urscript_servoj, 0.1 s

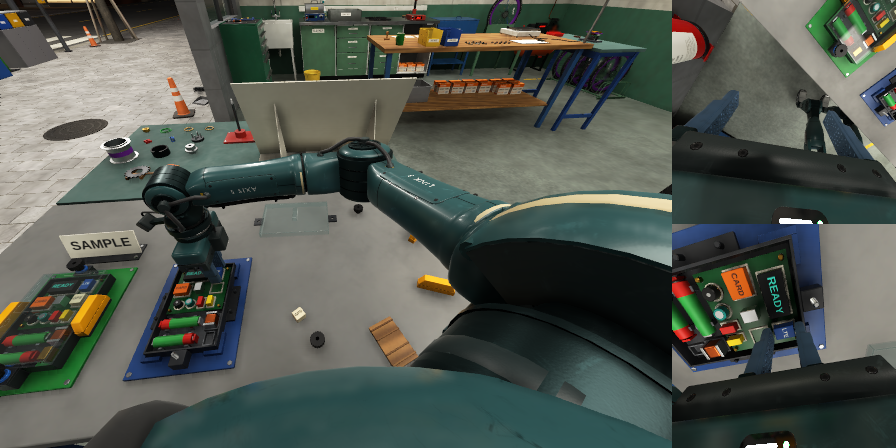R joints 78 16 -86 80 -102 89 4, 496 -33 40, 0 0 -100, 87 -50 0, 28. L joints -24 119 26 97 116 -86 19, 421 416 238, 0 0 -100, 0 -100 0, 110. Torso joints 396. Base. Head -37 44. Camera 95 -49 478, 58 -43 -69, -60 -80 0
servoj([1.3622, 0.2746, -1.5038, 1.4004, -1.7723, 1.5478, 0.0760]) # right
rq_move(191) # right
servoj([-0.4195, 2.0826, 0.4511, 1.6933, 2.0299, -1.4964, 0.3253]) # left
rq_move(0) # left
set_torso([0.396])
set_base([0.000, 0.000, 0.0000])
set_head([-0.6402, 0.7678])

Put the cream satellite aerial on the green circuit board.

servoj([1.3687, 0.2755, -1.4999, 1.4040, -1.7675, 1.5549, 0.0777]) # right
rq_move(168) # right
servoj([-0.4200, 2.0822, 0.4506, 1.6942, 2.0291, -1.4953, 0.3257]) # left
set_base([0.000, 0.000, -0.0001])
